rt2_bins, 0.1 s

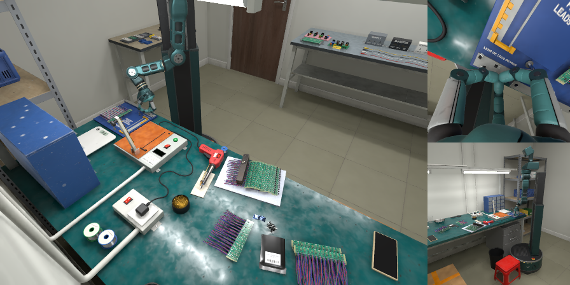R 166 -232 774, 0 0 -100, -73 -69 0, 2, tips 0 -9 137, 8 5 137, -8 4 137. Base. Camera 1396 -67 1560, -74 14 -66, 19 98 0

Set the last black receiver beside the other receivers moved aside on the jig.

0 128 128 127 128 128 128 254 128 128 128 128 128 128 128 128 128 128 128 128
